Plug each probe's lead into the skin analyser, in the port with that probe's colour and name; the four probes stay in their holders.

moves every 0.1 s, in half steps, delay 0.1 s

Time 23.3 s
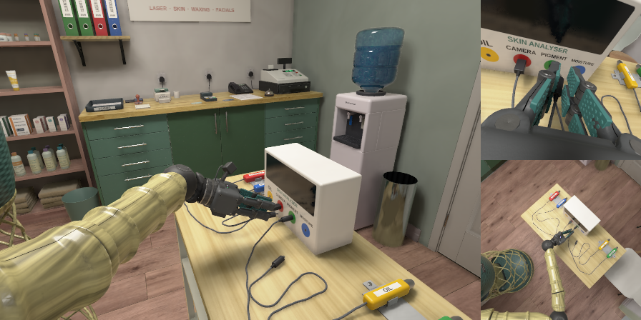C522 R513597395587544524526500403014e437546269

R561532458502478499500
R546538475500484500500
R531534486
R515520494
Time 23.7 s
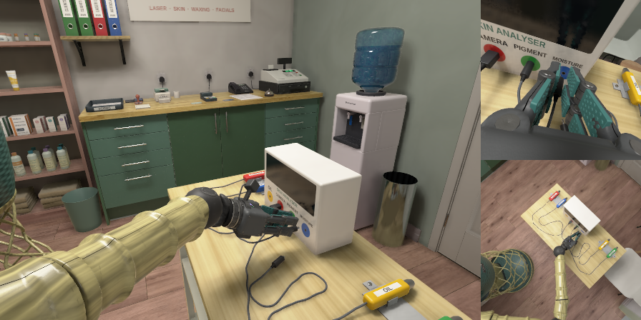C522 R525603388583544536540501408014e433543260

R504506499500498500500
R500500500
hold
R503500501
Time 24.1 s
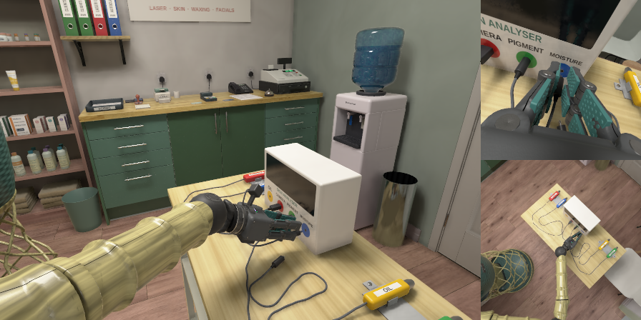C522 R526605387582544537540501409014e433544260

R505498502
R510498503
R510498504
R510500504
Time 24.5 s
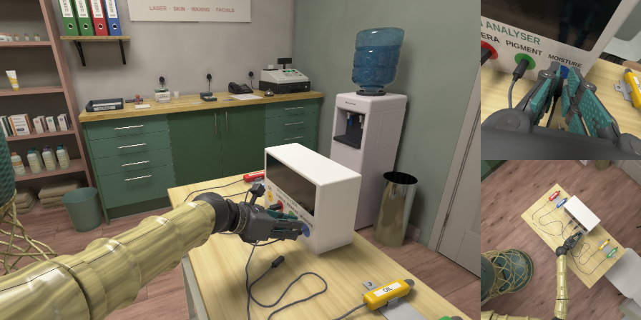C522 R527605387582544537540501409014e433543261

R509500505
R509500505
R510498504
R513498506
